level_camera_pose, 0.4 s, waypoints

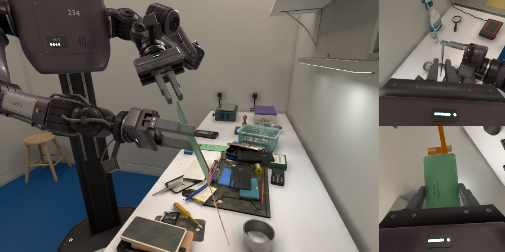R -6 161 394, 97 15 -17, 2 71 70, 72. L -37 81 452, 37 64 -67, -93 25 -27, 14. Camera 1214, -1 32 95, 100 3 0
R499540349597515483502571570072 L491520363537564433407525473014

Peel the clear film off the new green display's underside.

R499540348597515483502571570055 L491520362
